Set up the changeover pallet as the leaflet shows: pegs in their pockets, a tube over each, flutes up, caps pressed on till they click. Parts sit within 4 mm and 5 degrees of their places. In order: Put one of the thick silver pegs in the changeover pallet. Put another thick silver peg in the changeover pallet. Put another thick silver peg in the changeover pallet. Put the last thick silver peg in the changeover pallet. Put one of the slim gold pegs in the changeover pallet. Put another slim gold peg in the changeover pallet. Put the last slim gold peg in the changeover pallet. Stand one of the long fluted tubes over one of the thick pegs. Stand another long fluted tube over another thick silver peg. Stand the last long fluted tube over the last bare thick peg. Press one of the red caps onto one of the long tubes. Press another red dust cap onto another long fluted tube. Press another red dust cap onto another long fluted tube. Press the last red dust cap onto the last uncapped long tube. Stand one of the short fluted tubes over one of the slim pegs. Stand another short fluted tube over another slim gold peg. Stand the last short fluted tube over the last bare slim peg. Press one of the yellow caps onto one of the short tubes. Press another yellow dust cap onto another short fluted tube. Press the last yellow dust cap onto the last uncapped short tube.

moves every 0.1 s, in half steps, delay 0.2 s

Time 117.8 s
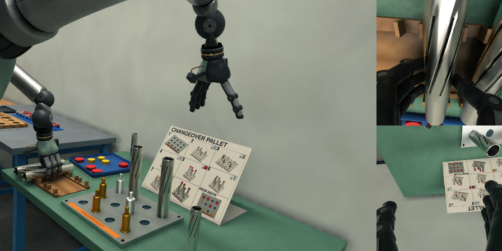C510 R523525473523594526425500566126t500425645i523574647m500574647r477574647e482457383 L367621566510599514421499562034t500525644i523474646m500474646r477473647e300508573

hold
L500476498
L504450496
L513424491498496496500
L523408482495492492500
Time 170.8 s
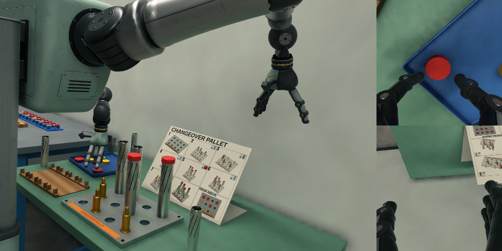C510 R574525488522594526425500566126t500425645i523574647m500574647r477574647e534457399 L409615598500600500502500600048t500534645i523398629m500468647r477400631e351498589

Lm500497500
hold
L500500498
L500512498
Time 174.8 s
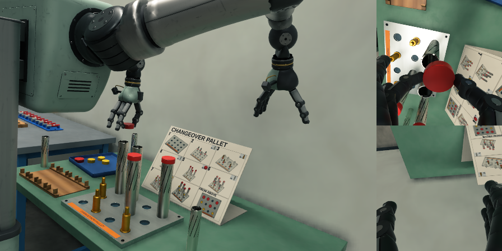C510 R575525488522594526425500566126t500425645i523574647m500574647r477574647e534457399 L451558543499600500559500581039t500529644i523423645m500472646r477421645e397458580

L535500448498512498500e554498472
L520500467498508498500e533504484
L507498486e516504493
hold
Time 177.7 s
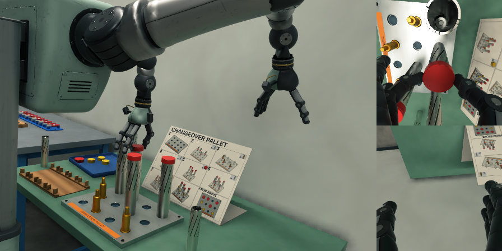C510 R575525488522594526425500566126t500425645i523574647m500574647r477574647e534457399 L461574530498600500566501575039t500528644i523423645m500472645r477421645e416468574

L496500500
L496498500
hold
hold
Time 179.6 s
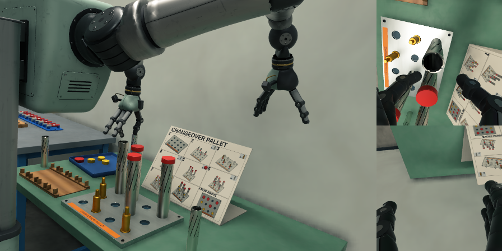C510 R574525488522594526425500566126t500425645i523574647m500574647r477574647e534457399 L446565548499600500552501585051t500535645i523400631m500467647r477400631e391463584

L431500575500480500500t500494499m500507499r500499500e407504512
L433500577500478500500t500488497i500502502m500516496r500502502
L431500577502478500500t500499500i500497498m500500501r500499499
L431504579502478500500t500500501m500499501r500499499
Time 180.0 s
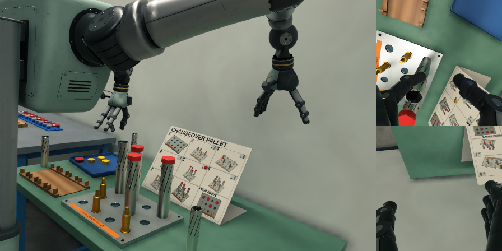C510 R574525488522594526425500566126t500425645i523574647m500574647r477574647e534457399 L431565565499600500537501593033t500528644i523401632m500477645r477399630e369464588

L431512579502478502500t500502501m500495502
L433520575500478502500t500499500i500498498m500503500e433524494
L435526572500478500500t500494499i500500499m500510498r500501500e439524492
L436534570502478500500t500498500i500498498m500501500r500498498e447526491
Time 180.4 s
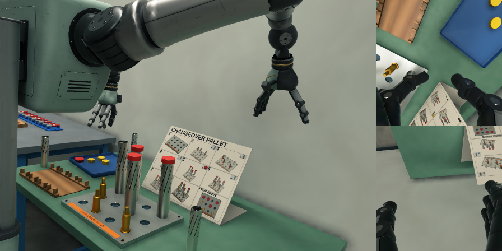C510 R574525488522594526425500566126t500425645i523574647m500574647r477574647e534457399 L417568583499600500521501598033t500527644i523399631m500477646r477400631e350469587

L438542568502478500500t500498500m500503500e459530493
L440548566502478500500t500489497i500499499m500514495r500498498e463528492
L442552564502480500500t500499501i500497497m500501501r500496496e470532494
L444554562502480500500t500497501m500498502e474544496
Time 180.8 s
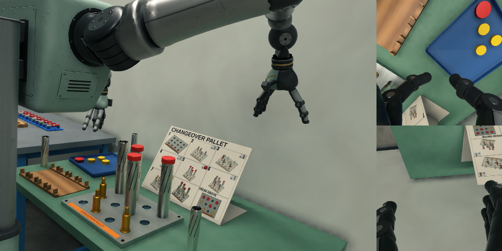C510 R574525488522594526425500566126t500425645i523574647m500574647r477574647e534457399 L404577598499600500505500600021t500522644i523401632m500484645r477401633e339476585

L446554560502478500500t500499500i500496497m500501500r500496496e482544497
L444556560502478500500t500488496i500499499m500518492r500499499e486542497
L444556562502478500500t500499501i500496496m500501501r500496496e492536499
L446556562502480498500t500498501m500496503e500524502
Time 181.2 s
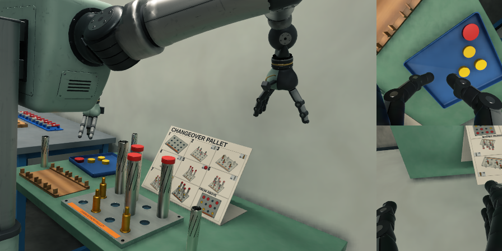C510 R574525488522594526425500566126t500425645i523574647m500574647r477574647e534457399 L392590613499600500488500599010t500518643i523400632m500490644r477402634e334485584

L448554560500480498500t500501501i500498498m500496503e511522507
L451554553502480500500t500490497i500503503m500515494r500497498e516522507
L459552545502484500500t500499501i500499500m500500501r500495495e523522511
L476544528502490500500t500498500i500499500m500502500r500496496
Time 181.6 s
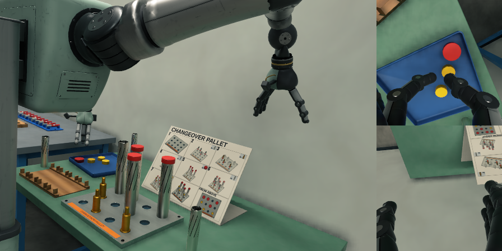C510 R574525488522594526425500566126t500425645i523574647m500574647r477574647e534458399 L380603626500600500472500596005t500515644i523398630m500492644r477402633e335490584

L489534511t500502502m500492503r500496497
L498520500i500499499
hold
hold
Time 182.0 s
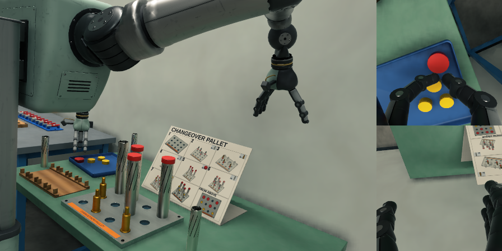C510 R574525488522594526425500566126t500425645i523574647m500574647r477574647e534457399 L377611630500600500468500595006t500514645i523398630m500490646r477397629e338494585

hold
hold
L498498498
L500508496
L500526496e510522501
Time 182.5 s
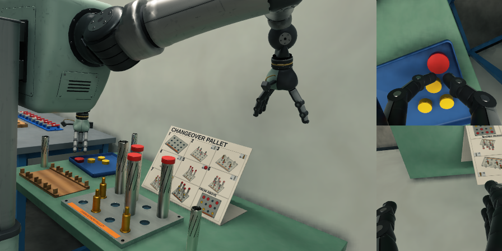C510 R574525488522594526425500566126t500425645i523574647m500574647r477574647e534457399 L377611630500600500468500595008t500514645i523397629m500489646r477397629e338494585

L502538496e516530503
L500540496
L502534498
L500526498
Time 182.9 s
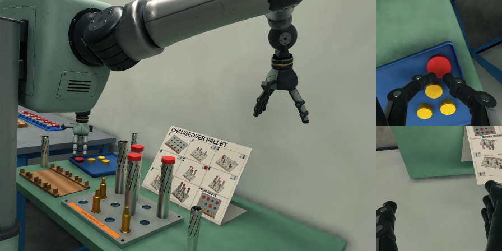C510 R574525488522594526425500566126t500425645i523574647m500574647r477574647e534457399 L377617630500600500468500595008t500514645i523397629m500488646r477397629e341498586

L500516498
hold
L501506492
L503506488m500499501
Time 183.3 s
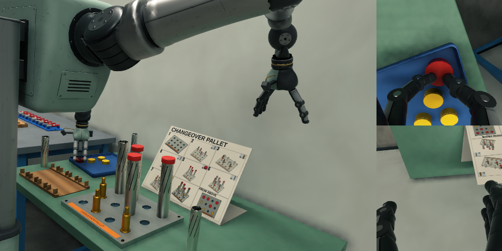C510 R574525488522594526425500566126t500425645i523574647m500574647r477574647e534457399 L377622630500600501468499595008t500513645i523397629m500488646r477397629e342500586

L507506484
L509506479t500499500
L507506482
Lt500498500m500498501
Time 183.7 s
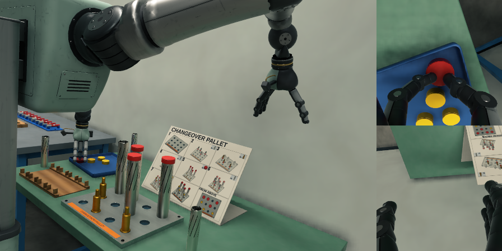C510 R574525488522594526425500566126t500425645i523574647m500574647r477574647e534457399 L378622628500600501468499595008t500515645i523397629m500489646r477397629e341500586

L499504492t500502500m500493501
L498500494t500507500m500488501
L498490496t500512500m500483501
L498474496t500517500m500480500
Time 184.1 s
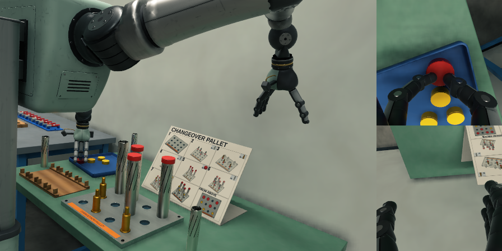C510 R574525488522594526425500566126t500425645i523574647m500574647r477574647e534457399 L379621627500600501468499595011t500515645i523397629m500487646r477397629e341500586

L498466498
L498466498t500511500
L500474498t500510500m500494500
hold
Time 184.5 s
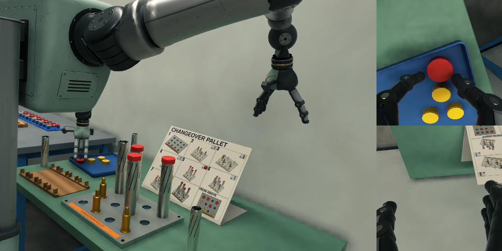C510 R574525488522594526425500566126t500425645i523574647m500574647r477574647e534457399 L379617627500600500468499595045t500530645i523397629m500468646r477397629e338497585

Lm500497500
hold
hold
hold
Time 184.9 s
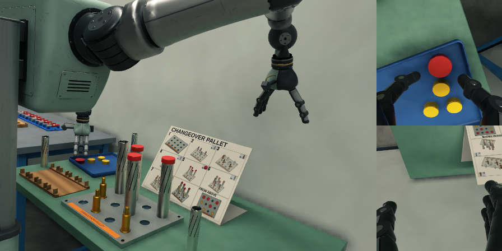C510 R574525488522594526425500566126t500425645i523574647m500574647r477574647e534457399 L379614627500600500468500595057t500538645i523397629m500463646r477397629e338497585

hold
L500496496
hold
hold
hold
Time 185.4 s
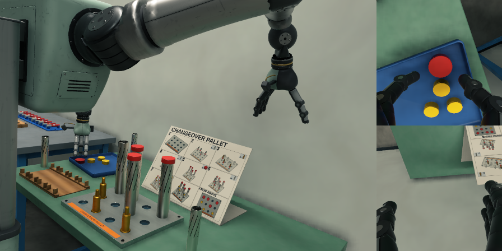C510 R574525488522594526425500566126t500425645i523574647m500574647r477574647e534457399 L379614626500600500468500595058t500539645i523397629m500463646r477397629e338497585

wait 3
L500512500
L500526502
L498536502
L500538500
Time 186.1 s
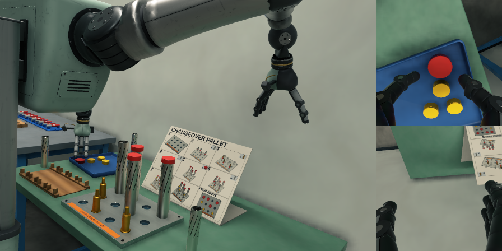C510 R574525488522594526425500566126t500425645i523574647m500574647r477574647e534457399 L379617627500600500468500595058t500539645i523397629m500463646r477397629e339498585

L500532498
L500522498500500498500t500498500m500502500
L498512498t500495500m500505500
L498504498t500491500m500508500
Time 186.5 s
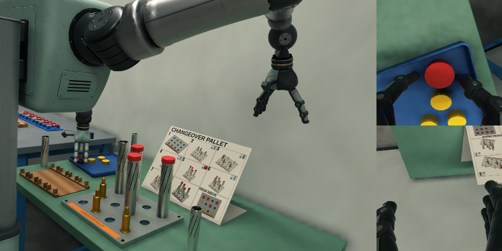C510 R574525488522594526425500566126t500425645i523574647m500574647r477574647e534457399 L379624627500600500468500595058t500538645i523397629m500463646r477397629e343502586

Lt500489500m500511500
Lt500496499i500501501m500505499r500501501
Lt500487497i500503503m500520495r500504504
Lt500477492i500506505m500535486r500506505
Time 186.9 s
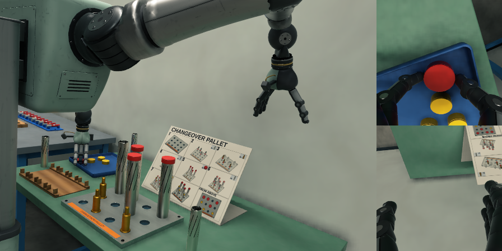C510 R574525488522594526425500566126t500425645i523574647m500574647r477574647e534457399 L379625627500600500468500595043t500531645i523397629m500470647r477397629e343502586

Lt500470488i500507506m500543479r500506505
Li500506505r500506505
L500494498t500469488i500506505m500543478r500506505
L500478494i500507505r500507505
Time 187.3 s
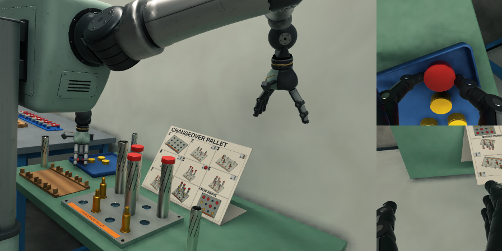C510 R574525488522594526425500566126t500425645i523574647m500574647r477574647e534457399 L379625627500600500468500595039t500529644i523404635m500472646r477404634e343502586

L503460488m500544478
L512446469500502500500
L521442449500506500500i500503502r500504502e476468496
L529442428500508500500i500504502r500504503
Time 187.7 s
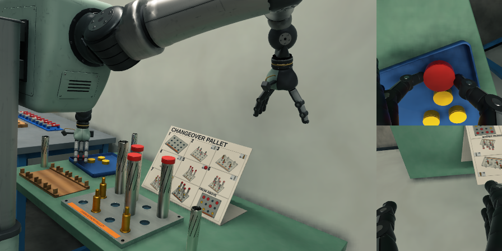C510 R574525488522594526425500566126t500425645i523574647m500574647r477574647e534457399 L381618624500600500469500595039t500529644i523410639m500472646r477411640e338499585

L533448418498508500500r500505503
L534450414498508500500
L536450413498508500500i500504502r500500499
L536448413500508500500i500505503r500500499
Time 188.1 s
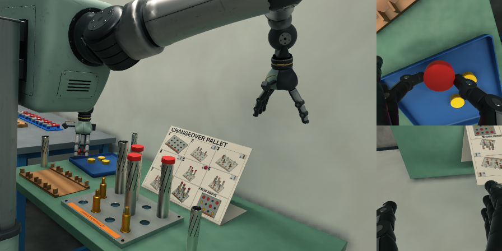C510 R574525488522594526425500566126t500425645i523574647m500574647r477574647e534457399 L387606607500600500475500597039t500529644i523414641m500472646r477416643e332493583

L535450416500508500500r500502501
L539450417498508500500i500503501r500505503
L543450419498508500500e529482516
L549450423498508500500
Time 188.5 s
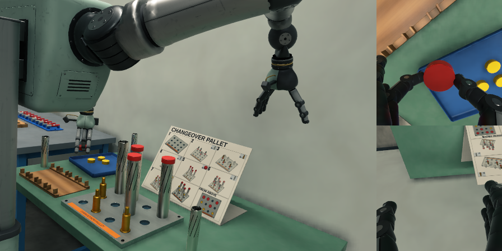C510 R574525488522594526425500566126t500425645i523574647m500574647r477574647e534457399 L396595589500600500481500598039t500529644i523419644m500472646r477418643e331491582

L555448426498508500500i500502501r500501500
L560448430498508500500
L564448434500508500500e586464524
L568450437500508500500r500502500e598448522
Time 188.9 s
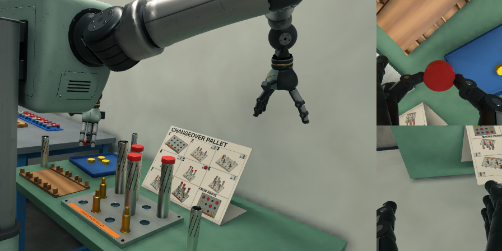C510 R574525488522594526425500566126t500425645i523574647m500574647r477574647e534457399 L408584573500600500487500599039t500529644i523421645m500472646r477421645e341487587

L570450443498508500500e599436514
L572448443498508500500e603440505
L573450445500508500500e598442498
L574450443500508500500e603438487
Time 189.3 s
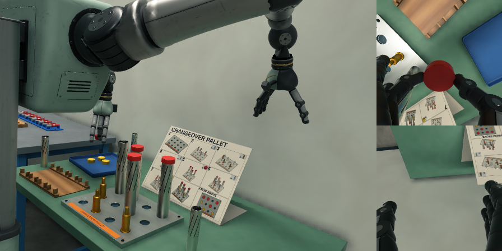C510 R575525488522594526425500566126t500425645i523574647m500574647r477574647e534457399 L423573560500600500493500600039t500529644i523422645m500472646r477423645e363474590

L571450447500508500500e591450482
L567452450498508498500e579460477
L559458454498508498500
L542470467
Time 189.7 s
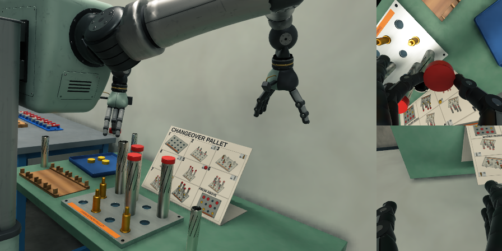C510 R575525488522594526425500566126t500425645i523574647m500574647r477574647e534457399 L439562548500600500499500600039t500529644i523422645m500472646r477423645e384462586

L525480480500502500500e533478484
L509490491500502500500e515482489
Le506494496
hold
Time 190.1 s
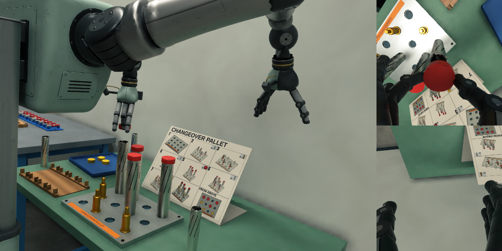C510 R575525488522594526425500566126t500425645i523574647m500574647r477574647e534457399 L446557543499600500502500600039t500529644i523422645m500472646r477423645e392457582

hold
hold
hold
hold
L496500500
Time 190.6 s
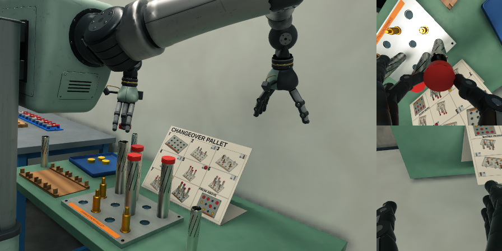C510 R575525488522594526425500566126t500425645i523574647m500574647r477574647e534457399 L446558543499600500502500600039t500529644i523422645m500472646r477423645e392457582

hold
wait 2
L496516500498500500500
L496534500
L496542500498500500500
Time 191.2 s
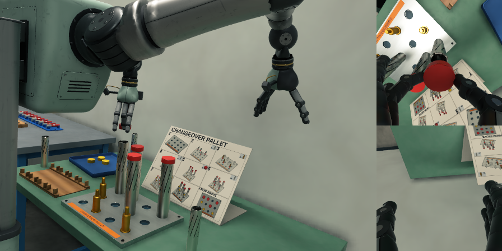C510 R575525488522594526425500566126t500425645i523574647m500574647r477574647e534457399 L446559543499600499502501600039t500529644i523422645m500472646r477423645e392459582

L496544500498500500500
L496536498
L496524498
L496516498
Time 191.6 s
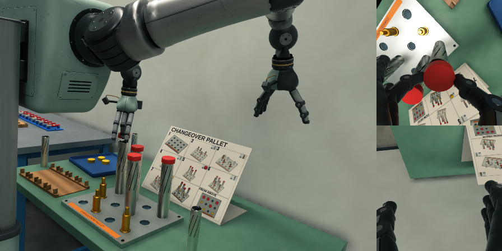C510 R575525488522594526425500566126t500425645i523574647m500574647r477574647e534457399 L446568543499600498502502600039t500529644i523422645m500472646r477423645e394465584

L496514498
L496514500
L496514500
L496512500
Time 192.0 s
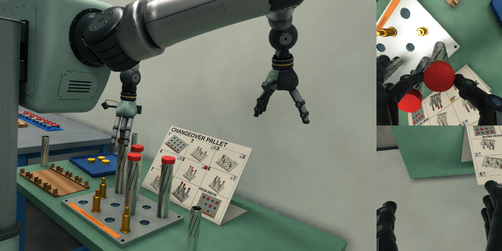C510 R575525488522594526425500566126t500425645i523574647m500574647r477574647e534457399 L446572543499600498502502600039t500529644i523422645m500472646r477423645e395468584

L496512500
hold
hold
L496502500
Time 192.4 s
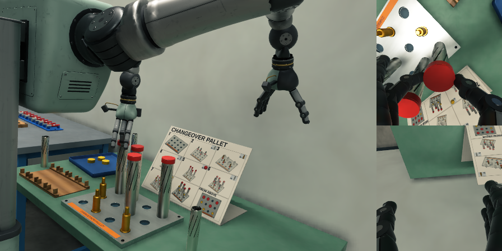C510 R575525488522594526425500566126t500425645i523574647m500574647r477574647e534457399 L446574543499600498502502600039t500529644i523422645m500472646r477423645e395469584

L496498500
Le502494498
hold
hold
Lt500477492m500535485
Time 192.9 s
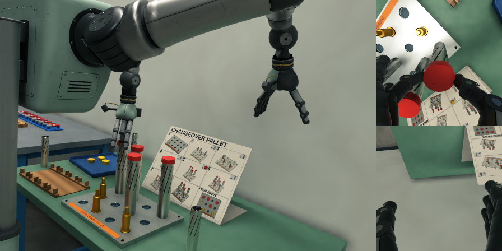C510 R575525488522594526425500566126t500425645i523574647m500574647r477574647e534457399 L446574543499600498502502600039t500529644i523422645m500472646r477423645e395468584

L498496500t500492498m500513497
Lt500501500m500500501
Lm500499500
Lt500501500
L496496498
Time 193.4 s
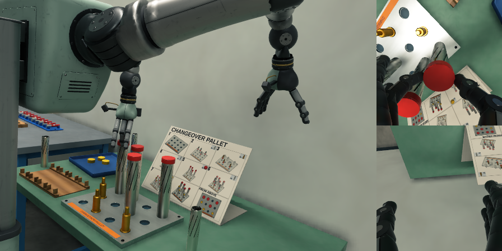C510 R575525488522594526425500566126t500425645i523574647m500574647r477574647e534457399 L446573543499600498502502600044t500531644i523422645m500469647r477423645e395468584

L496482498t500503500i500497499m500498500r500497499
L496464500t500507500i500490495m500494500r500490495
L496448500t500509500i500486492m500491499r500486493
L496442500t500506501i500484489m500494500r500486492
L498452498i500486490r500488492
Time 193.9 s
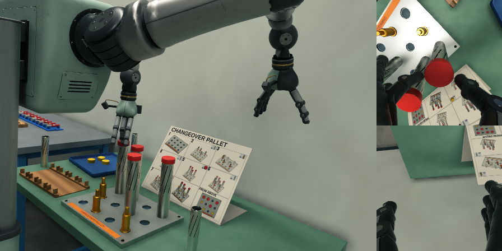C510 R575525488522594526425500566126t500425645i523574647m500574647r477574647e534457399 L446568543499600498502502600051t500535644i523416643m500466647r477417642e393464584

L498466498t500501500i500490492r500489492
L498482500i500494495r500491493
Li500497497m500501500
Li500498498
